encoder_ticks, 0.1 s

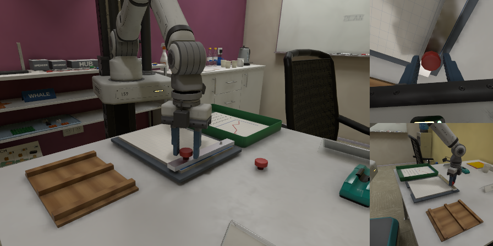R joints 3 56 76 0 48 44, 713 -37 59, 1 1 -100, 74 68 1, 41. Torso joints 486. Base. Camera 1188 -300 318, -83 45 -32, 47 88 1
2086,2680,2916,2053,2592,2545,41,486,0,0,2048

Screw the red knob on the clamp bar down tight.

2084,2682,2912,2047,2597,2224,41,486,0,0,2048
